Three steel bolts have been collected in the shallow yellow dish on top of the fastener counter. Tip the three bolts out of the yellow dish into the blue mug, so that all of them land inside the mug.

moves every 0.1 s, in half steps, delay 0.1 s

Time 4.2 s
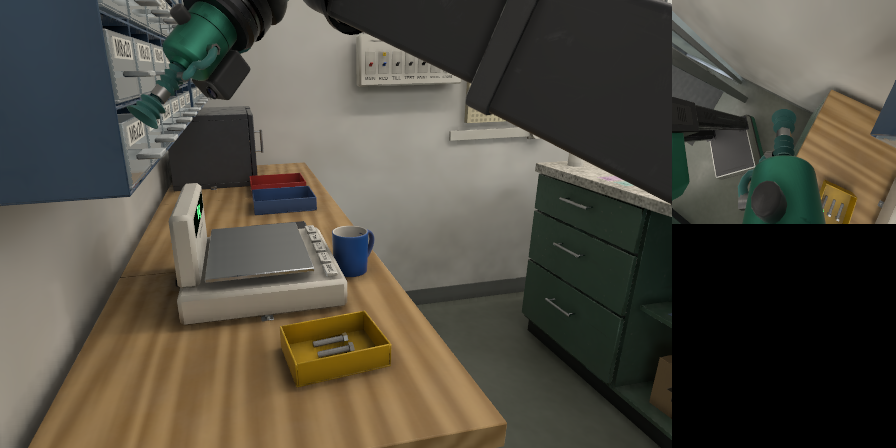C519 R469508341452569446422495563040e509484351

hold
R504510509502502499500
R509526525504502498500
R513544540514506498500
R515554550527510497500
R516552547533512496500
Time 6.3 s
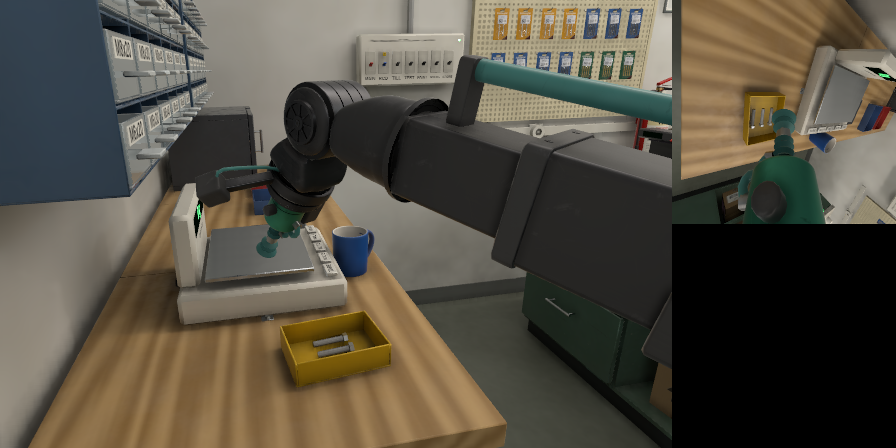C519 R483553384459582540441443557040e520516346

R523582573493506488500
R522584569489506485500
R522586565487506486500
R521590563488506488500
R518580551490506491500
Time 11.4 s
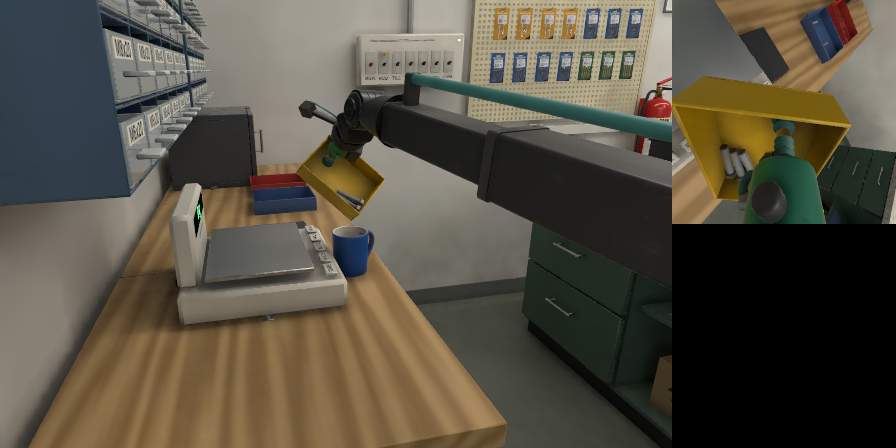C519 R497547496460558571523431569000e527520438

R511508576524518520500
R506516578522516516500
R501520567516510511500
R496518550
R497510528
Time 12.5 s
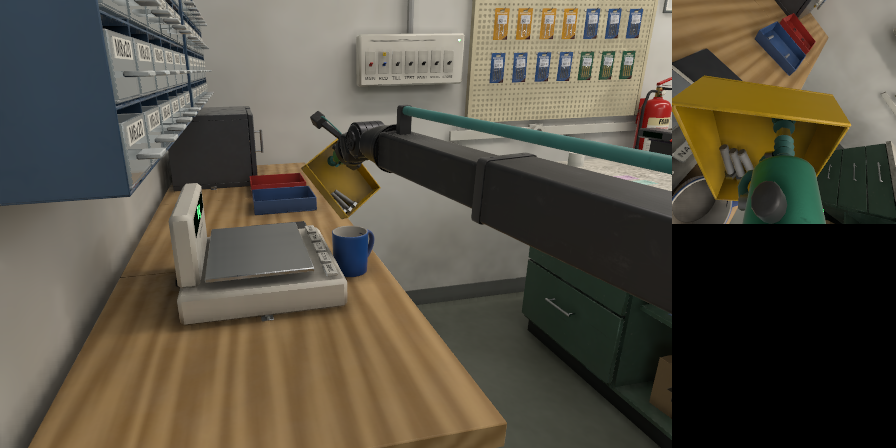C519 R498551517462538585541425552000e527533454

R504498489517500508500
R505498482525500511500
R506498478530500513500
R508498474534500513500
R512498473532500514500
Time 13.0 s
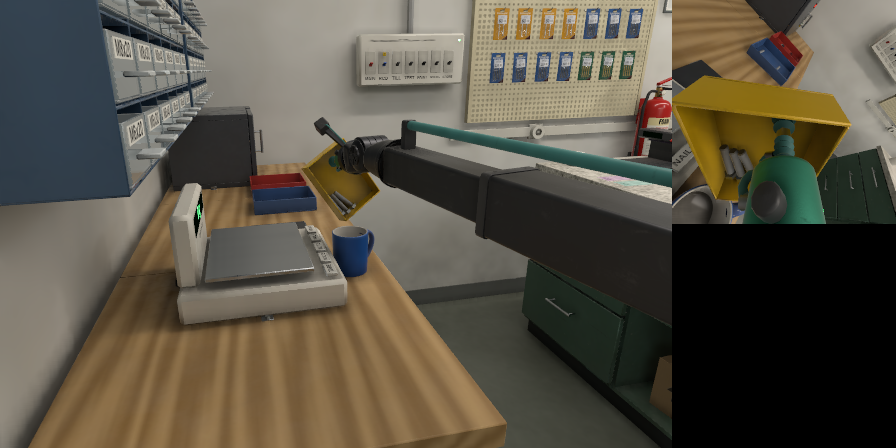C519 R499551514460521589547421540000e529540448

R514496472530500513500
R513494470528500514500
R511496471525500511500
R512498473525500511500
R513498475524500509500
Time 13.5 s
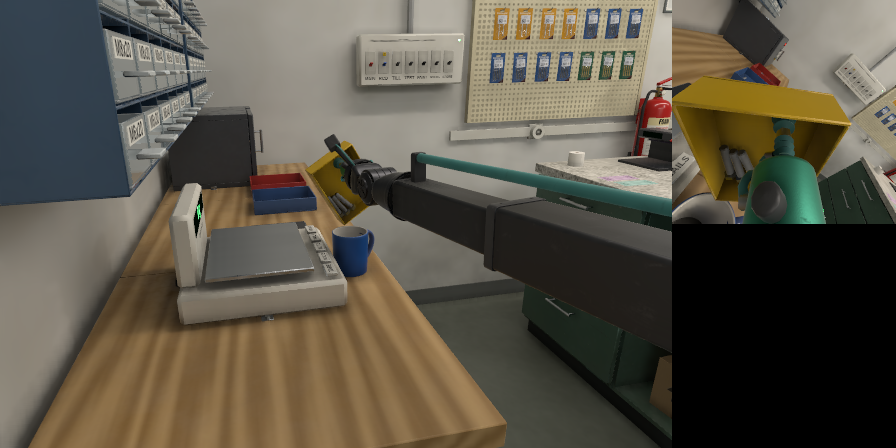C519 R502550508459495591556419520000e532552440

R513500475524500509500
R512498473522500510500
R512500473523500512500
R512502473522500510500
R510504474524500509500
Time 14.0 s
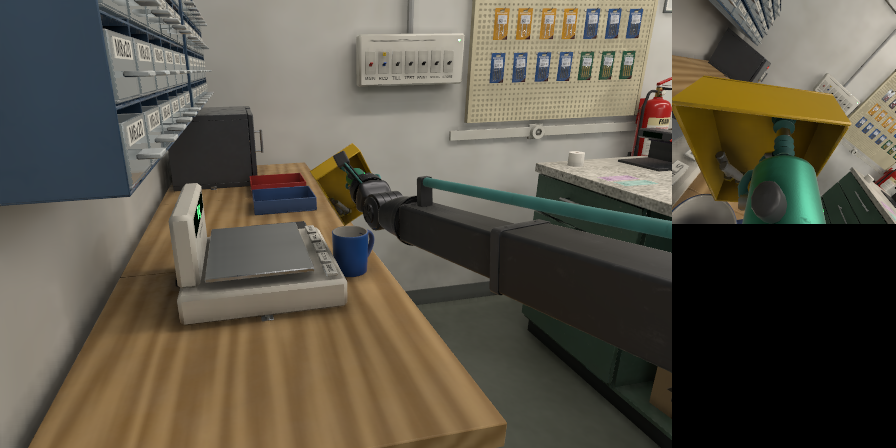C519 R505550500461471587563423503000e534561435

R510504474524500509500
R511506475522500510500
R512508477519500509500
R510506483517500508500
R506504489
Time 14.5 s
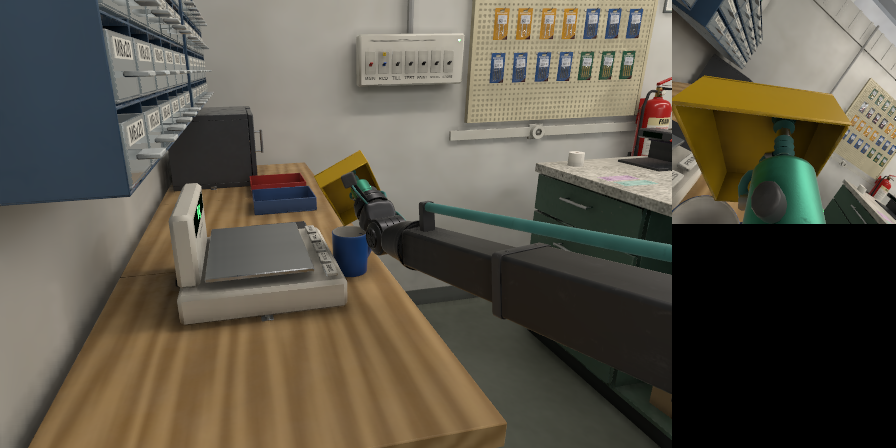C519 R508551494464451580570429488000e535571433

hold
hold
hold
hold
R499480492499500498500
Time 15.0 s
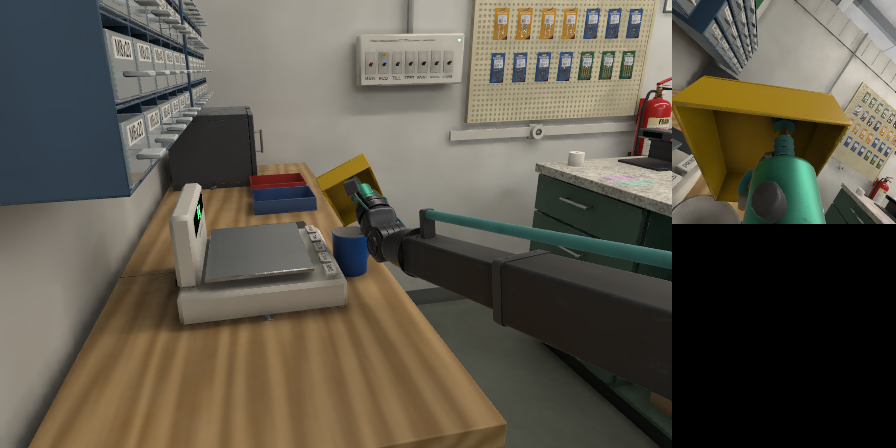C519 R509552492465448578571431485000e536573432

R496462480494500496500
R490460458484500489500
R484472439476500480500
R483486431472498475500
R484496433471498473500
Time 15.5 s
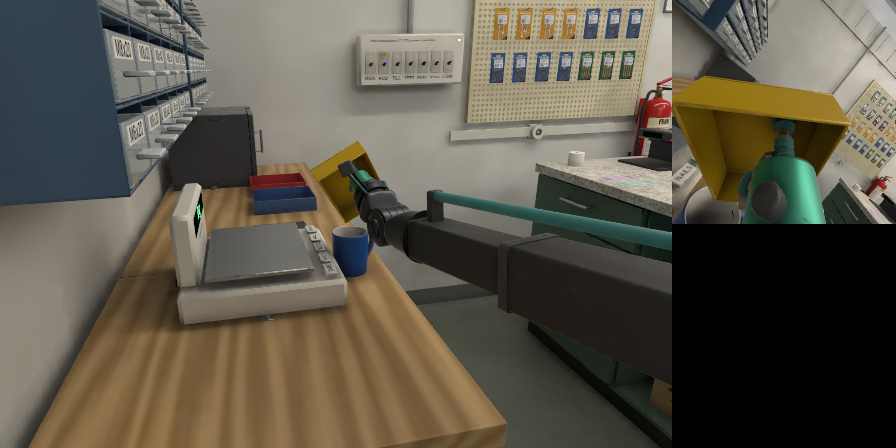C519 R506545483461461583564423494000e536562423

R485504437470498472500
R484510439470498472500
R484512439472496471500
R484516439473496473500
R485518441473496473500
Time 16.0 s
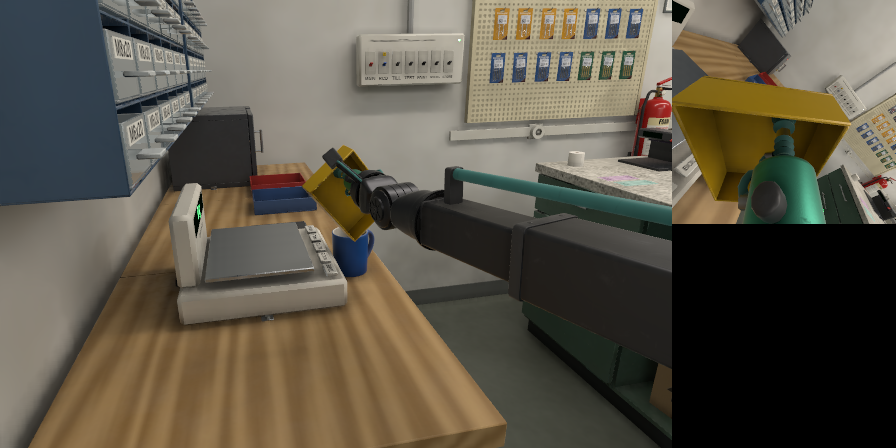C519 R502547467453494588543411517000e537549404

R485520441473494473500
R482522440472494471500
R482524440472492471500
R486524443472492471500
R486528443472490471500
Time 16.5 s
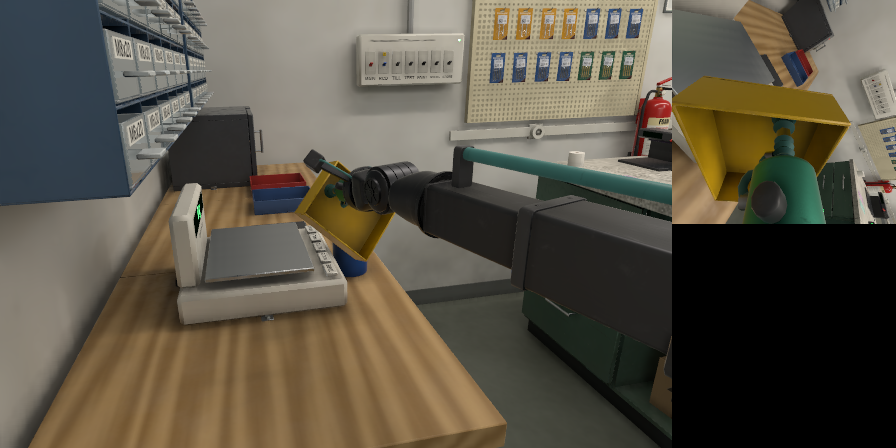C519 R499553452451527583519410540000e535540391

R485528446473490473500
R486530449475490472500
R486534449475490472500
R486534449473488473500
R487536451473488473500
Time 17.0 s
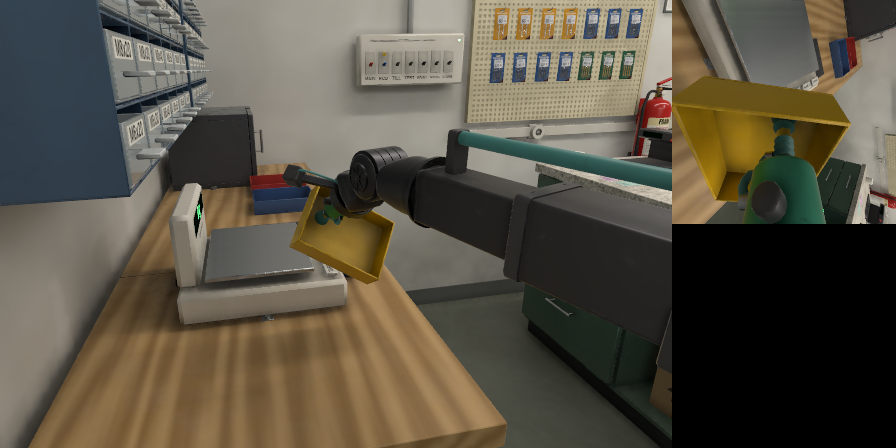C519 R495561438455557569493421561000e531534384

R488538453473488473500
R488540453475486472500
R489542455475486472500
R490544458473486473500
R490546463473486473500
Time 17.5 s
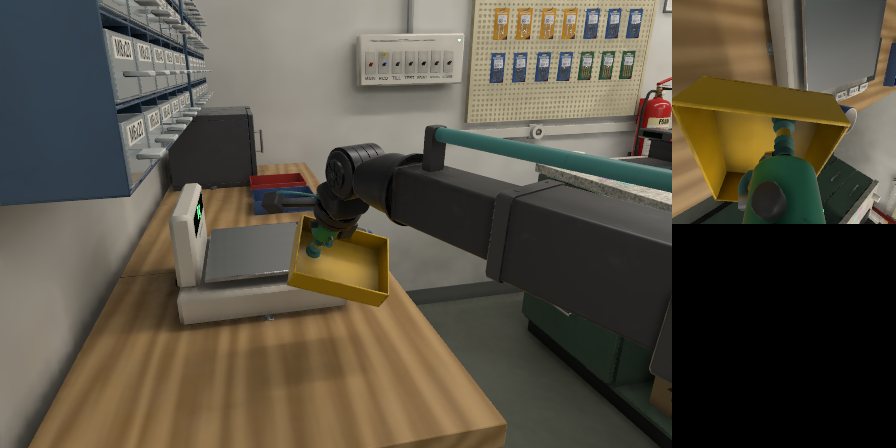C519 R492571425466581548467442574000e524533382

R491550465473486473500
R492552466473484473500
R492554473474484474500
R494556476474484474500
R494558481474486474500
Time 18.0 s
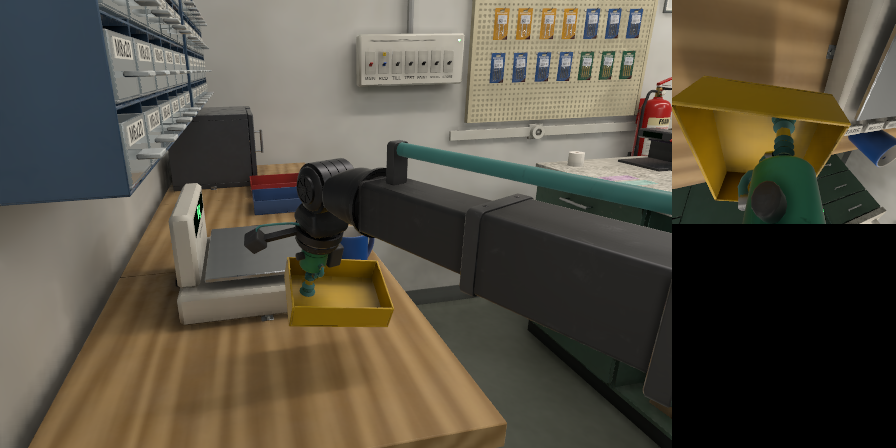C519 R490585417482596523446471579000e515538385

R495560485474486476500
R497568488475486478500
R499574492477488482500
R499568494484492489500
R499550498494496496500
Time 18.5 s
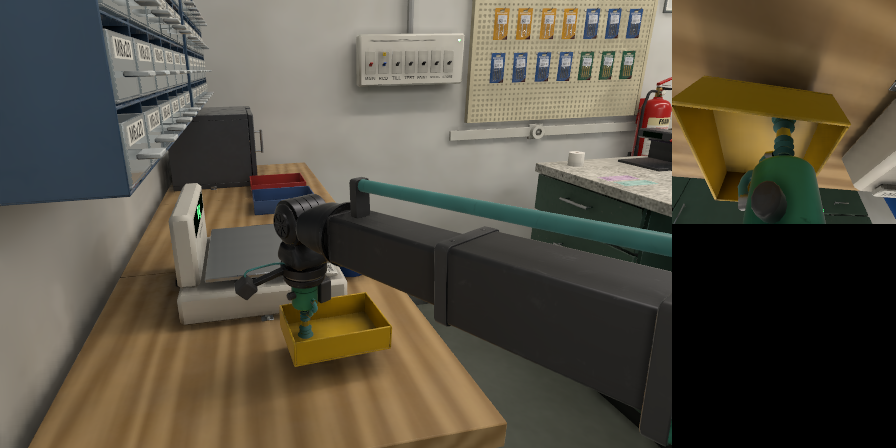C519 R489600414498600503435497576000e506550393

R501536497
R500524500500500500530
R500514500
hold
hold
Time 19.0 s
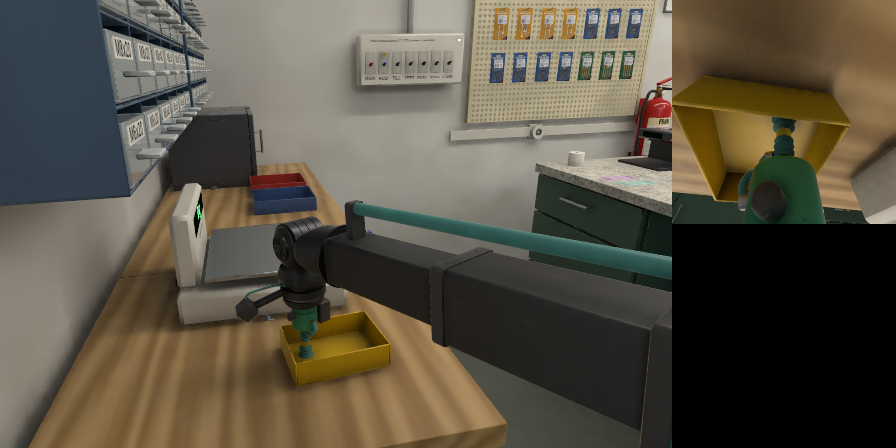C519 R489609413500600500433500575000e505558394

hold
hold
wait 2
R500484500
R502464499
R505438496503500501500
